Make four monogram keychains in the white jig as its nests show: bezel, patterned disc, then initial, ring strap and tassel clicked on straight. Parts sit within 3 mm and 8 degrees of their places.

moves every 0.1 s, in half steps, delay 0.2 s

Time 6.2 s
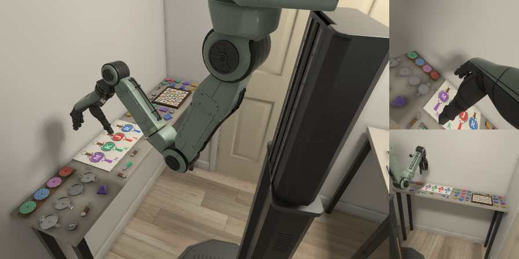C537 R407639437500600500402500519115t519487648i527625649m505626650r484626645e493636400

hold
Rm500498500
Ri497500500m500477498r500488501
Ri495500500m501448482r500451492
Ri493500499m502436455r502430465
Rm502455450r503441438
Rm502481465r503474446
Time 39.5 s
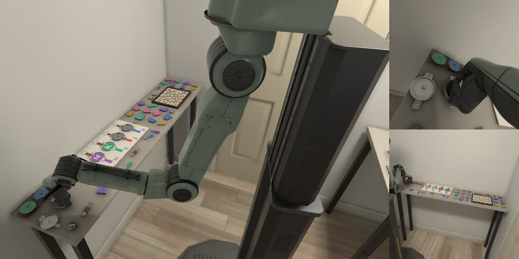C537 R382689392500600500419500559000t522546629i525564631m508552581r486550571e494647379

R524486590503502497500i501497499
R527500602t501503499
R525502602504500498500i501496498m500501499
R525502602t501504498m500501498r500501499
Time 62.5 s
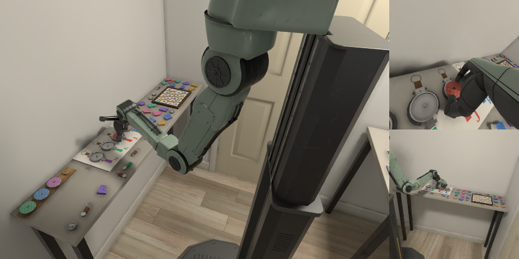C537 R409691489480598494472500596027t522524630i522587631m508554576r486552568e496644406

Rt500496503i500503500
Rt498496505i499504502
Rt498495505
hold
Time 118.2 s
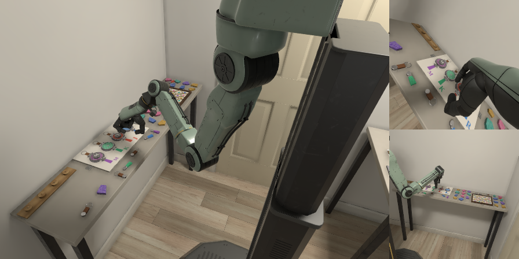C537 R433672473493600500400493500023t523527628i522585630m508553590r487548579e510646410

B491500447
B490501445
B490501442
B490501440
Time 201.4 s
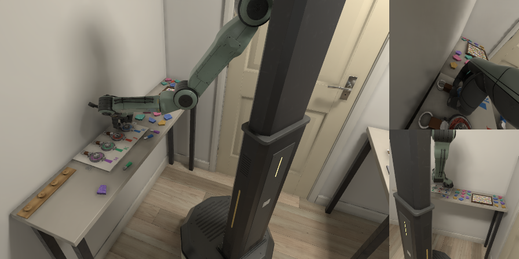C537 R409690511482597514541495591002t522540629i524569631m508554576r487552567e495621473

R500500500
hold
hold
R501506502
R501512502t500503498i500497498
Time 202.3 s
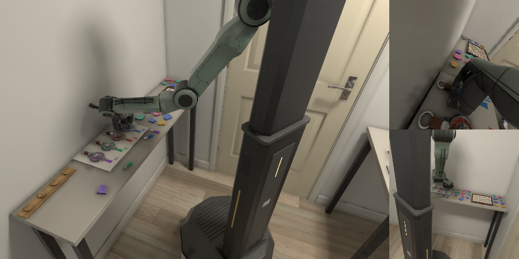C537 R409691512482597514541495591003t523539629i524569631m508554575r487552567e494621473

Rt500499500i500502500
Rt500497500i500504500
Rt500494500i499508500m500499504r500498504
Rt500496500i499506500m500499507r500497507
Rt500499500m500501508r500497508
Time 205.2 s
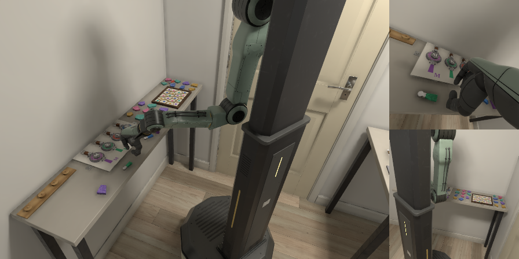C537 R434686455490599497423494564009t522536629i523576631m508553589r487549580e545637471

R510504474499482498500
R503500488
hold
hold
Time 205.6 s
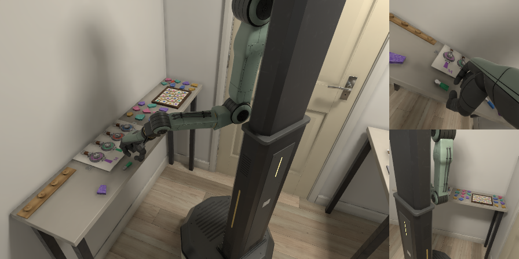C537 R438687446492600497413494548009t522536629i523576631m508553589r487549580e549637472

R501500502500500500500
hold
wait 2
R492506492500498500500
R485514485
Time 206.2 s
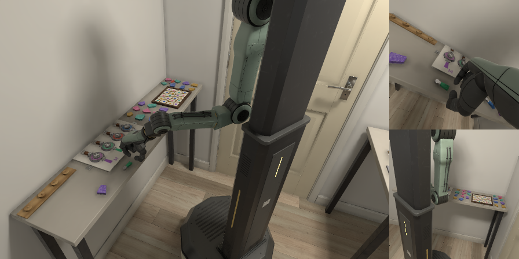C537 R438687446492600497413495548009t522536629i523576631m508553589r487549580e549637472

R474520476500498500500
R468526472
R479528481
R492524492
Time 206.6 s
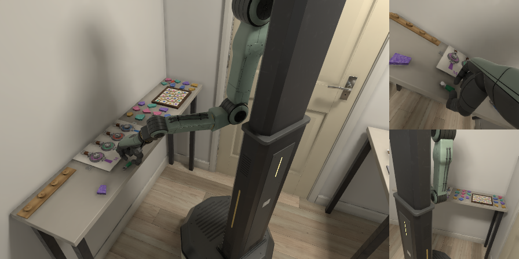C537 R434690443492600497412495547009t522536629i523576631m508553589r487549580e546637471

R500514500
hold
hold
Rt500501500i500498500
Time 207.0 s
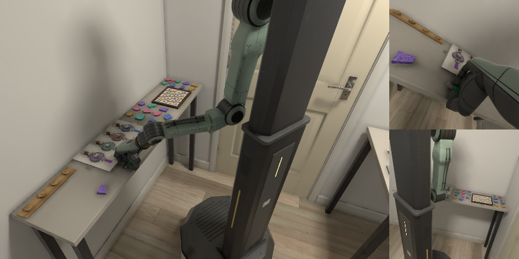C537 R432695441492600497412495547009t522536629i523576631m508553589r487549580e543637469

Rt500504500i501495500
Ri501495500
Rt500503500i501495500
Rt500502500i500495500
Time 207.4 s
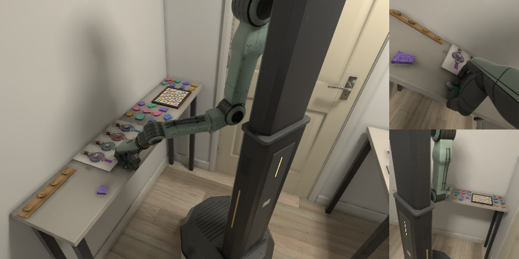C537 R432695441492600496412495547007t522537629i524574631m508553589r487549580e543637469

Ri500495500
Rt500499500i500499500
Rt500501499i500498498r500500499
R500500500t500504498i501496497m500500497r500500497
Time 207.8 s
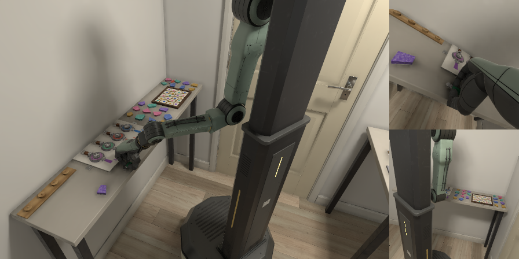C537 R432695441492600496412495547001t522540629i524568631m508553589r487549580e543637469

Rt500506497i501494497m500500496r500500496
hold
Rt501507497i501493497m500500496r500500497
Rm500500496r500500497
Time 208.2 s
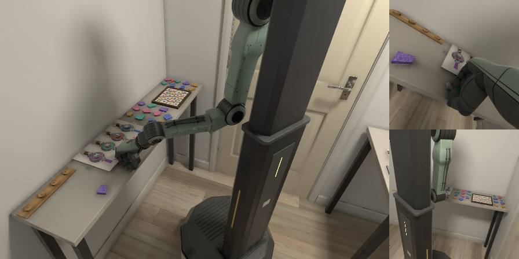C537 R432695441492600496412495547001t522540628i525568630m508553586r487549576e543637469

Rm500500496r500500497
Rm500500496r500501497
Rm500500496r500501497
hold
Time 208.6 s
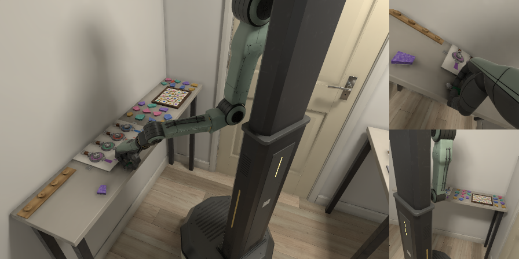C537 R432695441492600496412495547001t522540628i524568631m508553581r487549573e543637469

R500498500m500501497r500501497
R500486500
R498472501
R496458506500512500500r500501499
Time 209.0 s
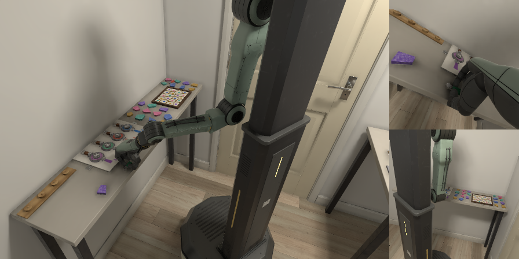C537 R432694441492600496412495547001t522540628i524568631m508553577r487550569e543637469

R491450515500526500500
R485462522500540500500
R483482525499550498500
R482494528501554497500
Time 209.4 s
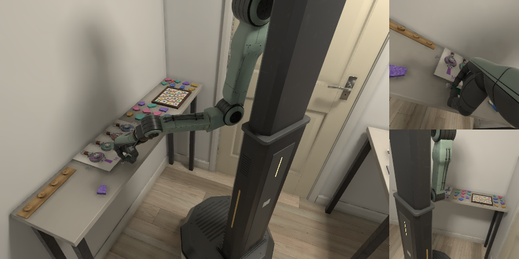C537 R430685443491600497419494558001t522540628i524568631m508554576r487551568e541636468

R481500530502556499500
R481502530502556499500
R481502530502554499500
R480500529502554499500
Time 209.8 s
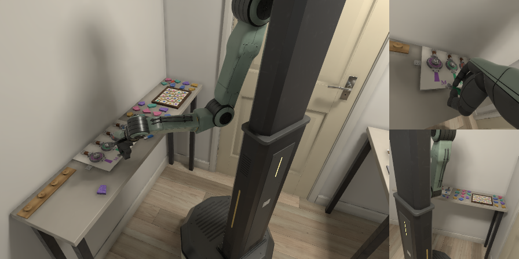C537 R426684450491600500449495586001t522540628i524568631m508554576r487551568e530634463

R480502529500554500500
R480502529500554500500
R482502530502554499500
R482502530502554499500
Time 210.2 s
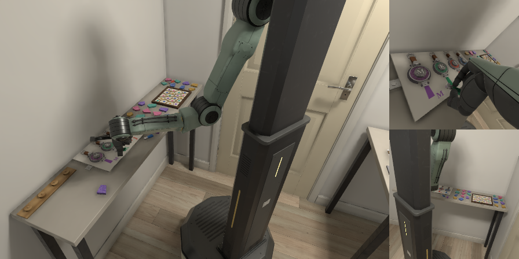C537 R422684456492600504488495599001t522540628i524568631m508554576r487551568e516630458

R481504530499552498500
R481508526499548498500
R484514522500540500500
R491520515500526500500
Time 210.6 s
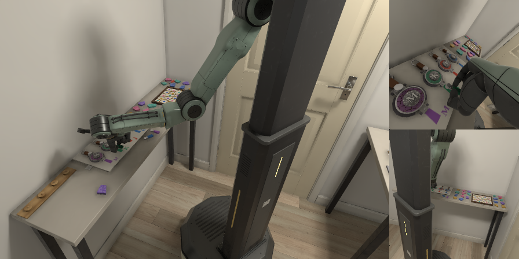C537 R418685463495600507528495596001t522540628i524568631m508554576r487551568e499622455

R496522506500512500500
R499514503500504500500
hold
hold
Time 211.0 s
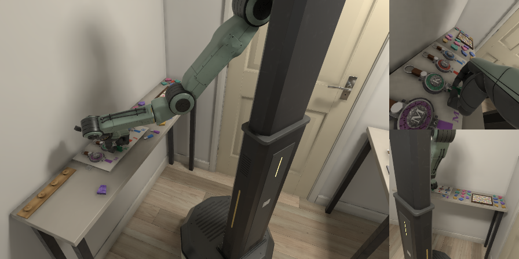C537 R416690465496600508544494590001t522540628i524568631m508554576r487551568e489615455

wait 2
R503504501
R504508500
R503510501
R500508500t502505498i501495498
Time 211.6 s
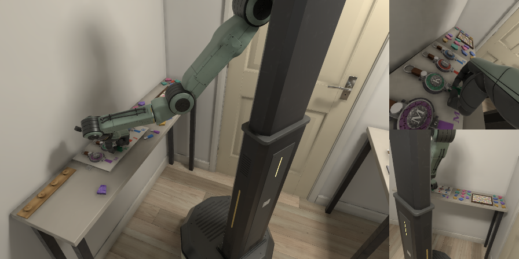C537 R416690466496600508544495590001t522540628i524568631m508554576r487551568e489615455

R500504500t500502499i500498499
Rt500499500i500501500
hold
Rt500499500i500501500
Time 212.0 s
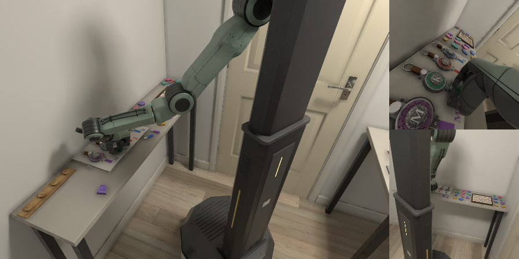C537 R416692466496600508544494590001t522540628i524568631m508554576r487551568e489615455

Rt500499500i500501500
Rt500496500i500503500
Rt500495500i499507500m500499504r500499503
R500500500t500497500m500499508r500498507
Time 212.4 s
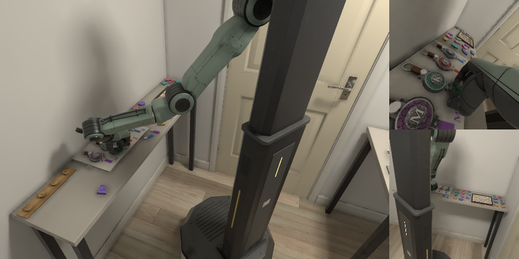C537 R416692466496600508544494590003t522539628i524569631m508554576r487551568e489615455

Rm500498509r500497508
Rt501502500m499500507r500499507
Rt500502500m499500505r500499505
Rt500501500m500501504r500500503
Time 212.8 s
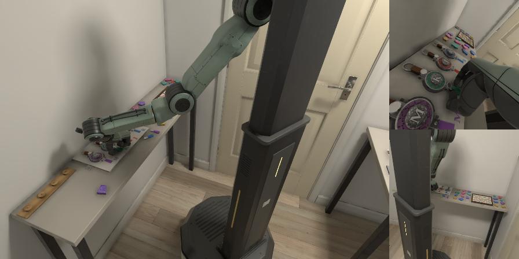C537 R416692466496600508544494590010t522535628i523576631m508552584r487549574e489615455

hold
Rr500500501
R500498500
R500488500
R503476501
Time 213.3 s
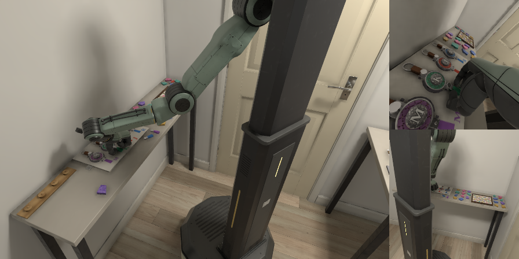C537 R416692466496600508544495590009t522536628i523576631m508553589r487548579e489615455

R513468510500492500500
R523466518500482500500
R533472525502474499500
R542488532502466499500
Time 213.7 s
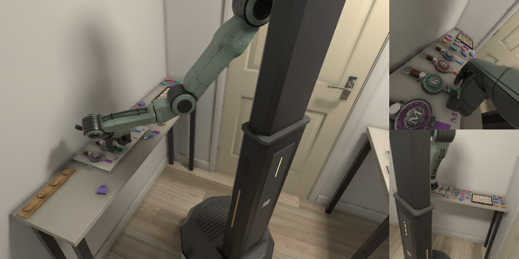C537 R417687466496600508542495591009t522536628i523576631m508553589r487548580e492617456

R551502537502460499500
R557506540504456500500
R558506542504454500500
R561506543503452501500
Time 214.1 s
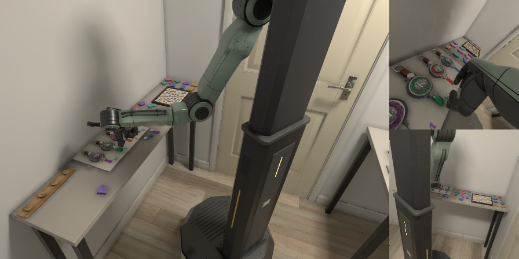C537 R426684473495600507518494598009t522536628i523576631m508553589r487548580e510628461

R561506545503450501500
R562506547504448500500
R565508548503448501500
R563506544503452503500
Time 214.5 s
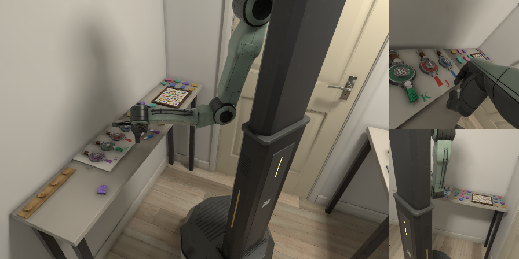C537 R438685482492599506482493598009t522536628i523576631m508553589r487548580e536636469

R554504539503456503500
R542504532503466501500
R529504520501478502500
R516504511501486502500
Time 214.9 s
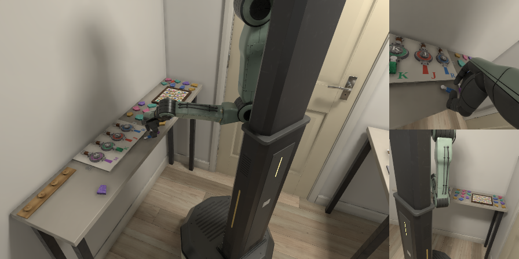C537 R451686492489599504447491584009t522536628i523576631m508553589r487548580e563636474

hold
R501500502
hold
R500500500
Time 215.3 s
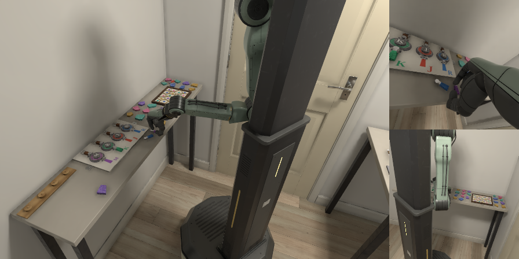C537 R456687495488599504437490577009t522536628i523576631m508553589r487548580e571635473

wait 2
R495504498
R487506495
R477512493
R470516491
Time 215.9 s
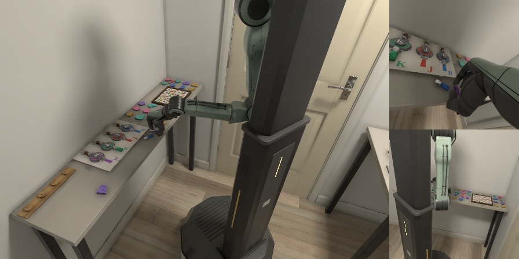C537 R455687494488599504438490578009t522536628i523576631m508553589r487548580e570635473

R469522490
R473524492
R485522496
R495516498
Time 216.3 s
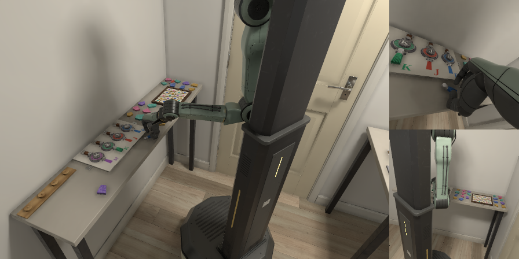C537 R449691492488599504438490578009t522536628i523576631m508553589r487548580e565636473

hold
hold
hold
Rt500503500i500496499
